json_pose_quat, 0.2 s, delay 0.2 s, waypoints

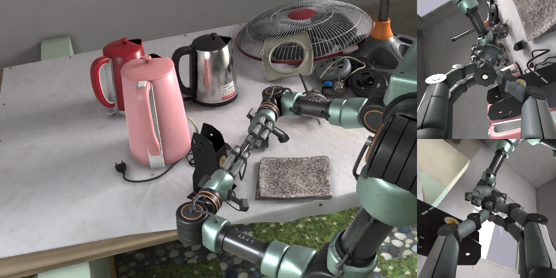R 512 -67 165, -17 98 5, -59 -14 80, 7, tips 0 -4 143, 12 22 147, -12 17 146. L 504 2 174, 8 -100 -1, 43 4 -90, 25, tips 0 21 145, 12 -21 146, -12 -20 146. Camera -48 902 1004, 47 -66 -58, -85 -52 -9
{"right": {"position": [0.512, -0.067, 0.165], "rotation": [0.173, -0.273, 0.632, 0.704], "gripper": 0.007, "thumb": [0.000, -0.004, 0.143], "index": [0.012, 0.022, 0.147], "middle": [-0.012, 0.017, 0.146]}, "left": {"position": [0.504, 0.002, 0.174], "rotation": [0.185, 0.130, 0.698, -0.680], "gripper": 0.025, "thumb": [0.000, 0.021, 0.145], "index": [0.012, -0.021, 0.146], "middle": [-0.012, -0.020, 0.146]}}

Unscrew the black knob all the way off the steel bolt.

{"right": {"rotation": [0.170, -0.270, 0.634, 0.705], "gripper": 0.000, "thumb": [0.000, 0.011, 0.134], "middle": [-0.012, -0.007, 0.134]}, "left": {"position": [0.502, 0.001, 0.175], "rotation": [-0.104, -0.179, 0.681, -0.702], "gripper": 0.010, "thumb": [0.000, -0.003, 0.134], "index": [0.012, -0.001, 0.139], "middle": [-0.012, -0.002, 0.140]}}
